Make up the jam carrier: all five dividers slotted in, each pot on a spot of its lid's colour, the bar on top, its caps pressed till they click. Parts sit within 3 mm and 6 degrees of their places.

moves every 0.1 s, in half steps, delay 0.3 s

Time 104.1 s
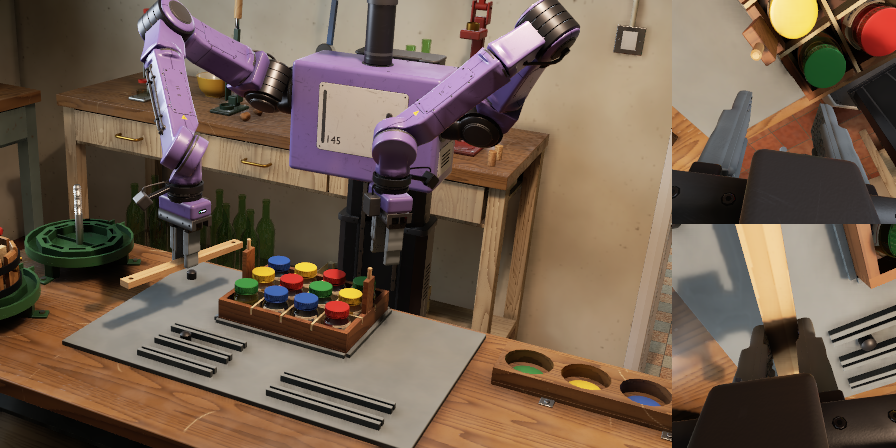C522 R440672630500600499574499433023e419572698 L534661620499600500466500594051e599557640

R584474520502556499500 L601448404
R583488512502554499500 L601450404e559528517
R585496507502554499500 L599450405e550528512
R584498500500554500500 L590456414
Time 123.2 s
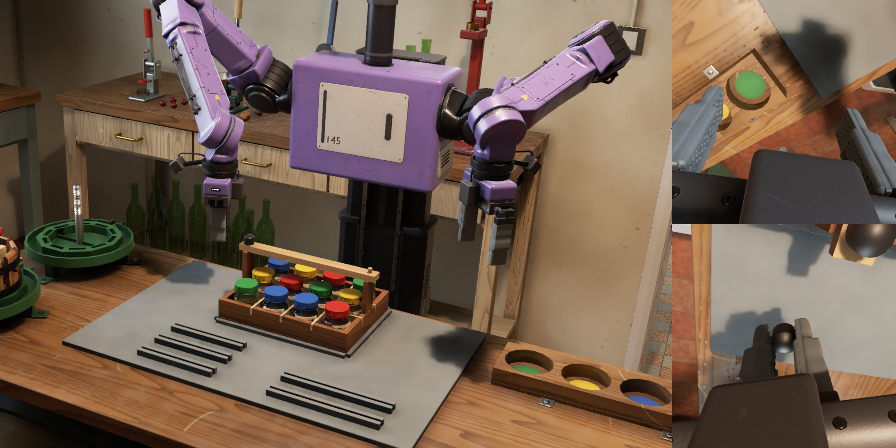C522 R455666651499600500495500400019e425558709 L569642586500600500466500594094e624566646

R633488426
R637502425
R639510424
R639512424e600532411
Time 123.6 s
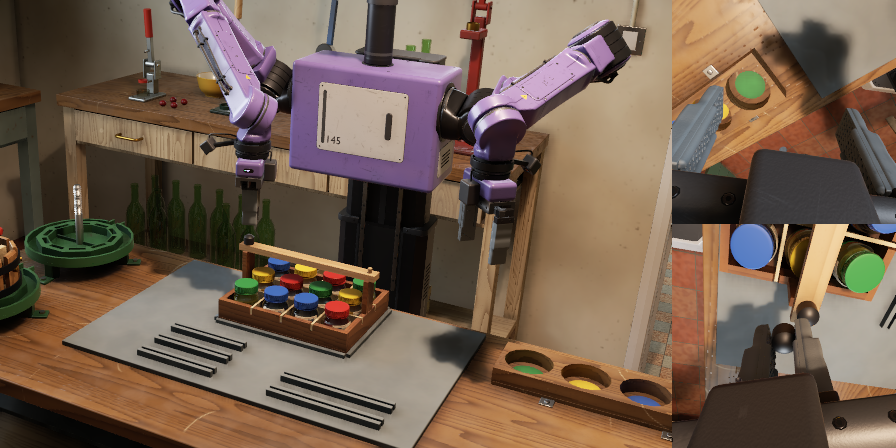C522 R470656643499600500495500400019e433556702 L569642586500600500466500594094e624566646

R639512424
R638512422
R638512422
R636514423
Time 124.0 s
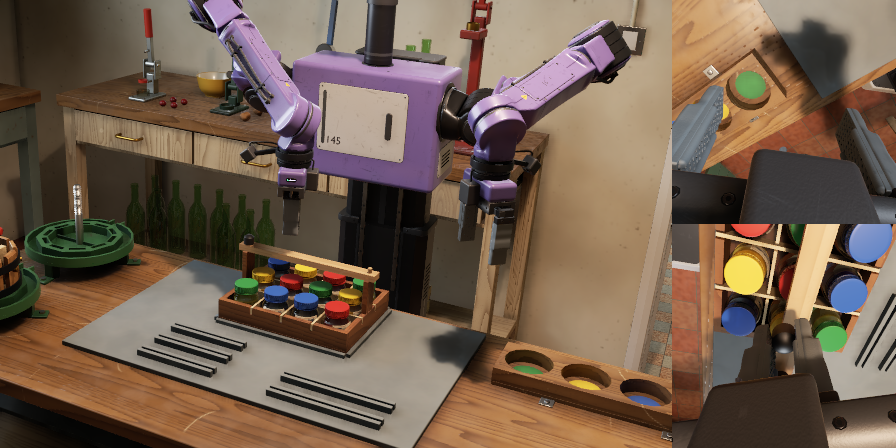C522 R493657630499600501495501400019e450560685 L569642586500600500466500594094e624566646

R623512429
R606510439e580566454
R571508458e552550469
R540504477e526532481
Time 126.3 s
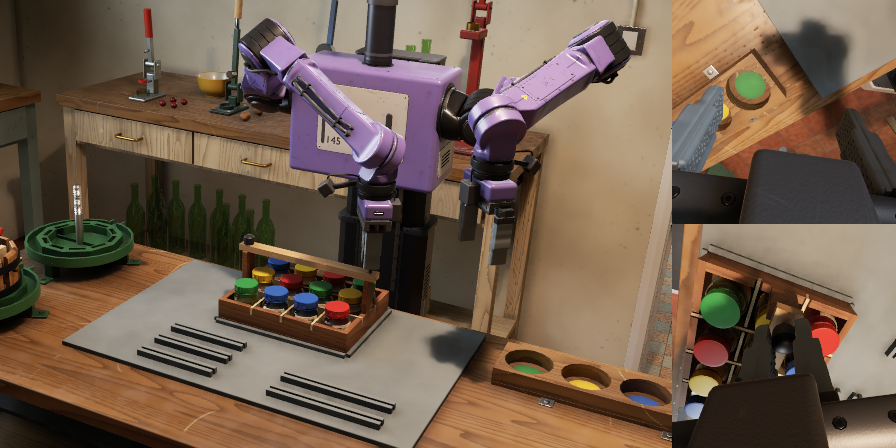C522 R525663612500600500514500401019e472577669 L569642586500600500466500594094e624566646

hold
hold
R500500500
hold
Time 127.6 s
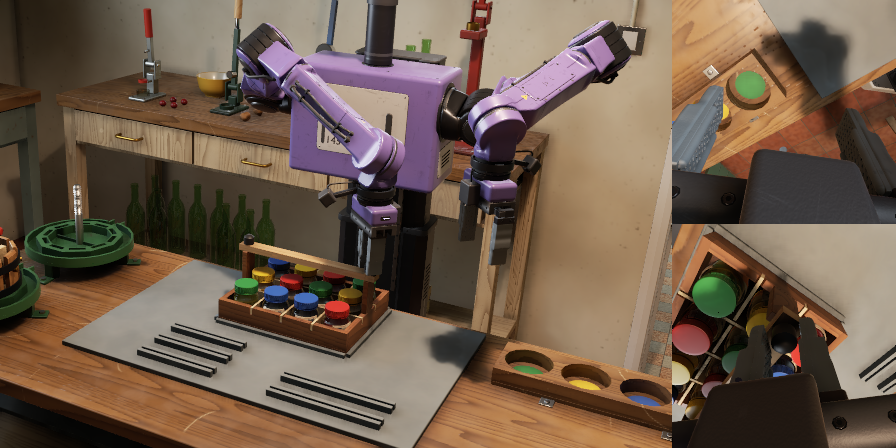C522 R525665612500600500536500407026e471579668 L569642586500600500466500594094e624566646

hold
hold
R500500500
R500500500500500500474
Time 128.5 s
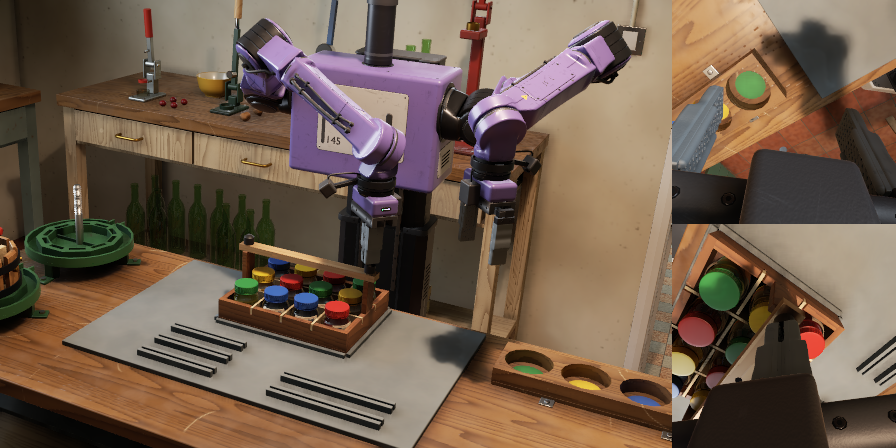C522 R525661612500600500536500407000e471577669 L569642586500600500466500594094e624566646

R500532500
hold
R500520500
R498502501
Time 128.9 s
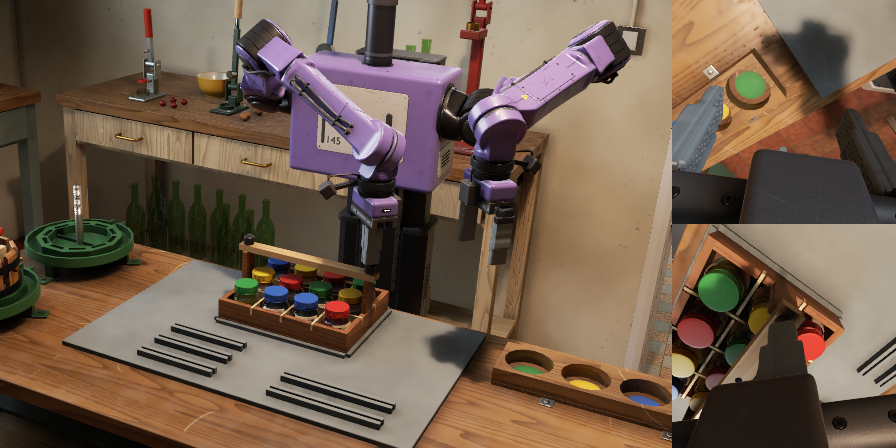C522 R525661612500600500536500407000e471578669 L569642586500600500466500594094e624566646

R498494501503498501527
R500496500
R500504500500500500500
R500514500
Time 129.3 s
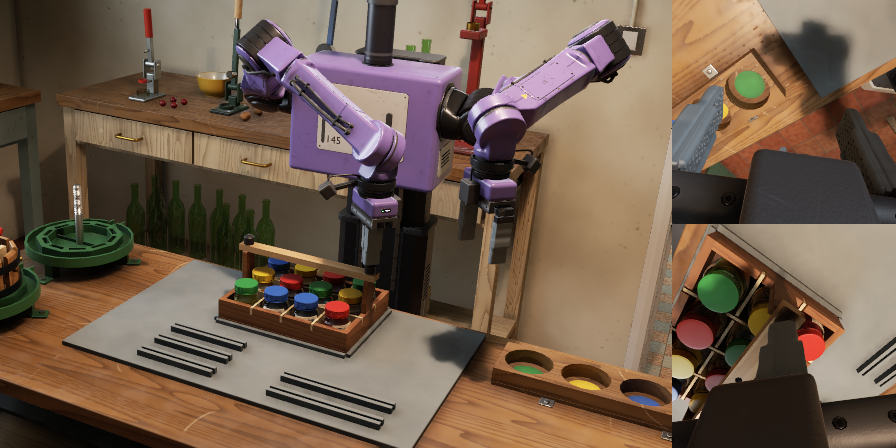C522 R525662612500600500536500407000e471578669 L569642586500600500466500594094e624566646

R499524503
R500524500
R499518498
hold
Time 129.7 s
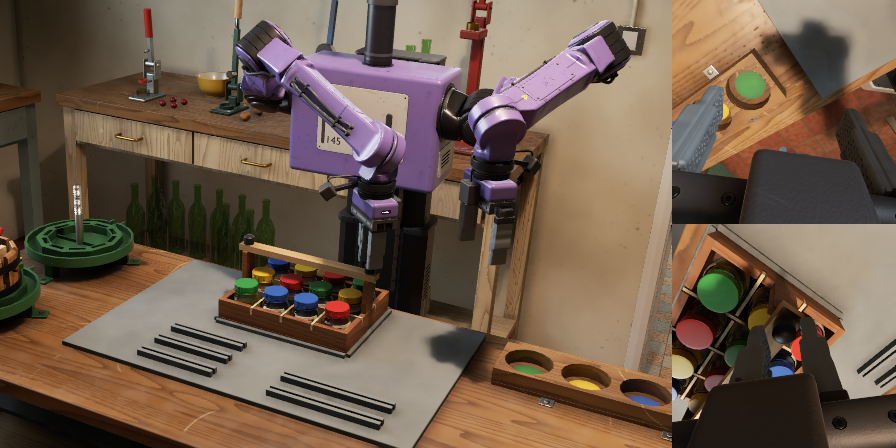C522 R525662612500600500536500407027e471578669 L569642586500600500466500594094e624566646

hold
hold
R499500503500500500473
hold
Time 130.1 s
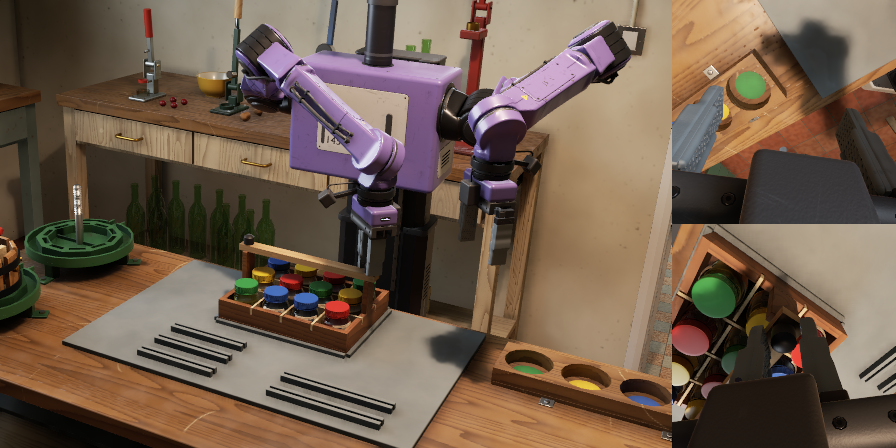C522 R525665611500600500536500407027e471580668 L569642586500600500466500594094e624566646

R500500500
hold
R500498500
hold
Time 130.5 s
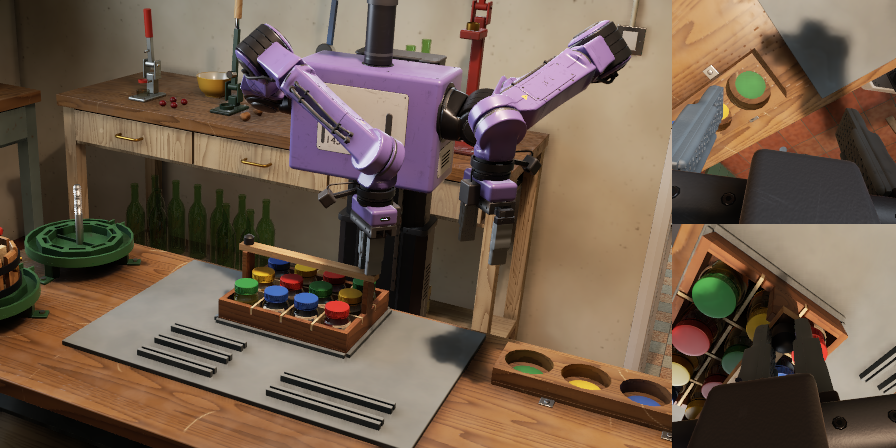C522 R525665612500600500536500407019e471580668 L569642586500600500466500594094e624566646

R500496500
hold
hold
R500496500500500500513
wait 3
R496484502
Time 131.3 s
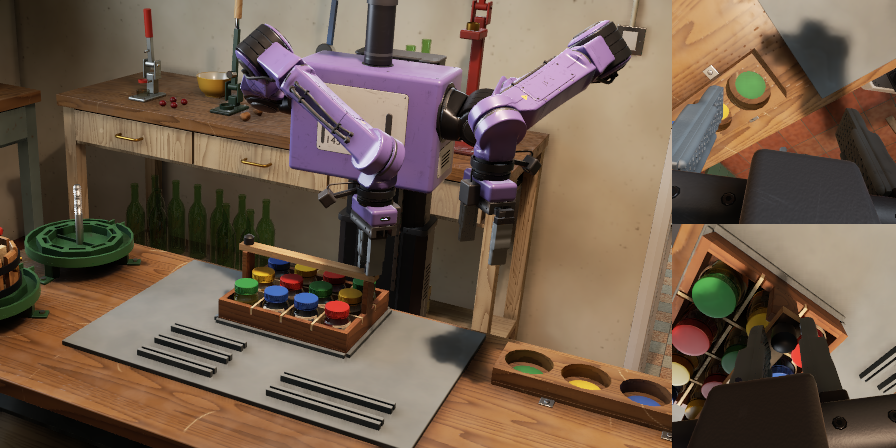C522 R525665611500600500536500407032e471579668 L569642586500600500466500594094e624566646

R493456503e496470515
R468434513
R436434528
R400444540
R378460551
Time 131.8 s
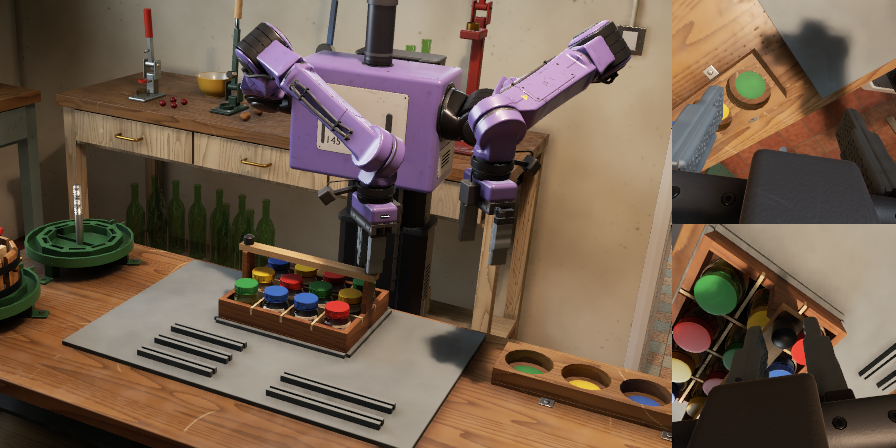C522 R524663612500600500536500407032e471578669 L569642586500600500466500594094e624566646

R364468555500500500540
R361474556500500500540
R361476556500500500540
R362478558503500501522e400466580
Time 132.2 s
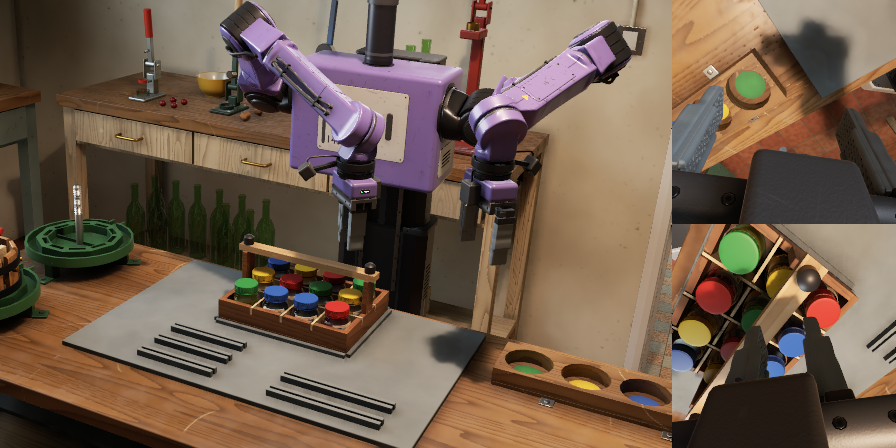C522 R513654616500600500536500407032e460569675 L569642586500600500466500594094e624566646

R360478559e407472585
R359478557e412478590
R359478557e414484594
R359478557e418490598
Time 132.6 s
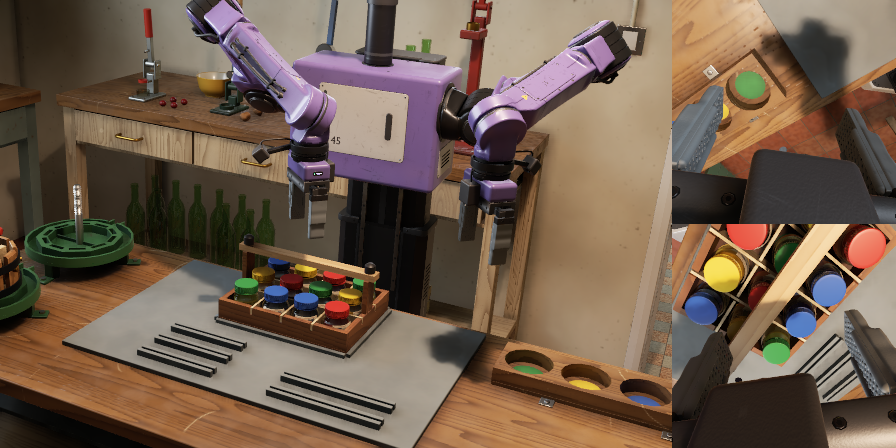C522 R492650624501600499536499407094e443563685 L569642586500600500466500594094e624566646

R360478559
R359480557
R369480555
R382482549
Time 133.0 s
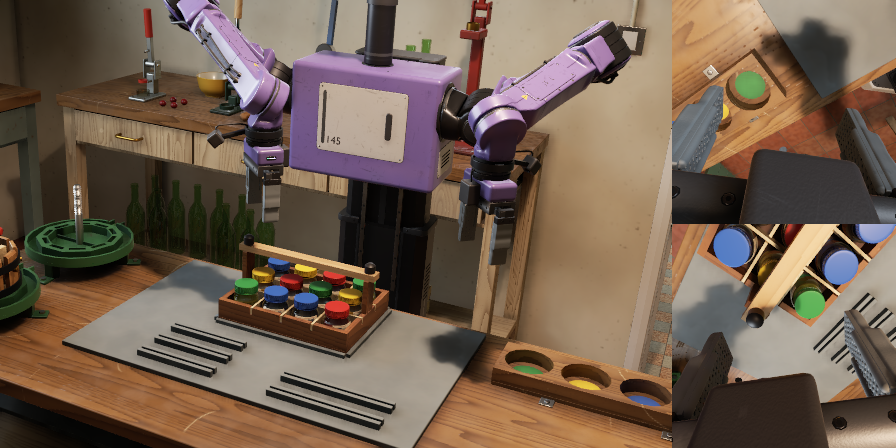C522 R469646634500600500536500407094e427560703 L569642586500600500466500594094e624566646

R410486538
R443492524
hold
hold
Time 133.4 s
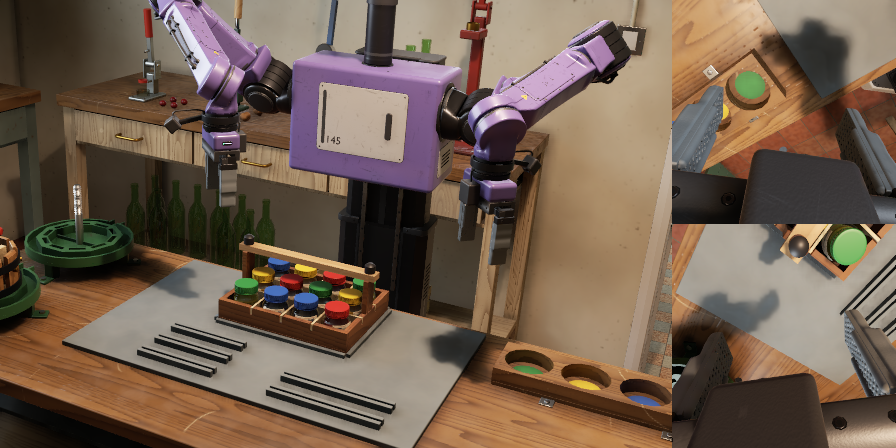C522 R449643642501600500536500407094e418561716 L569642586500600500466500594094e624566646

hold
R498500501500500500500
hold
hold
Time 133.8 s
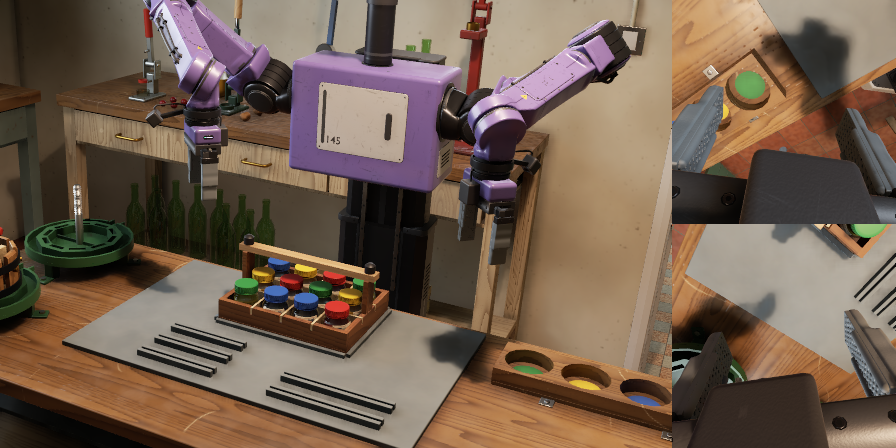C522 R444642644500600500536500407094e417562719 L569642586500600500466500594094e624566646

R500500500
hold
hold
R502500499
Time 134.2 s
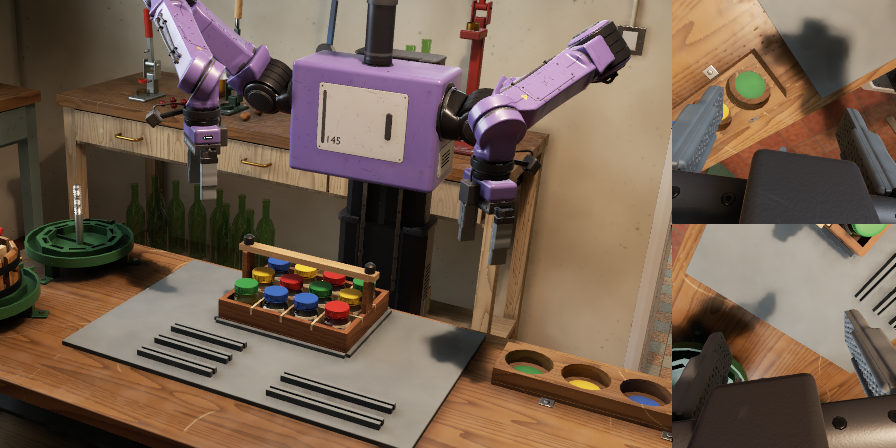C522 R444642644500600500536500407094e417562719 L569642586500600500466500594094e624566646

hold
hold
hold
hold
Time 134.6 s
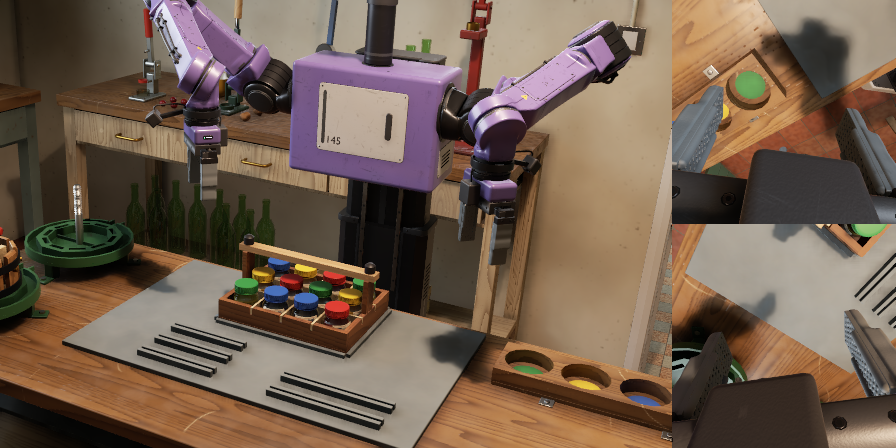C522 R444642644500600500536500407094e417562719 L569642586500600500466500594094e624566646

hold
hold
hold
hold
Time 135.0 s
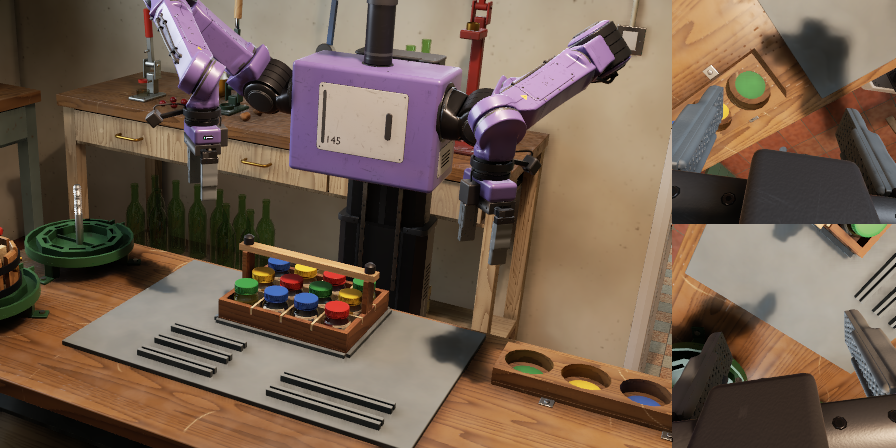C522 R444642644500600500536500407094e417562719 L569642586500600500466500594094e624566646

done
